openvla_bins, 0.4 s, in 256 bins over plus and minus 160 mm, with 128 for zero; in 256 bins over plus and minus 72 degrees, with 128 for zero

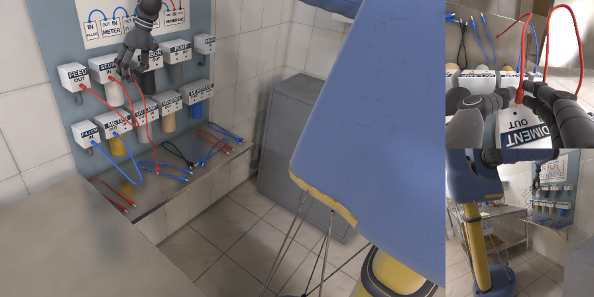R -342 -266 1098, -38 83 41, -56 15 -82, 7, tips 0 -16 176, 15 12 177, -15 14 178. Base. Camera 1644, 4 -82 -57

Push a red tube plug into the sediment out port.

123 125 134 128 128 128 0 128 128 128 128 128 128 128 128 128 128 128 128
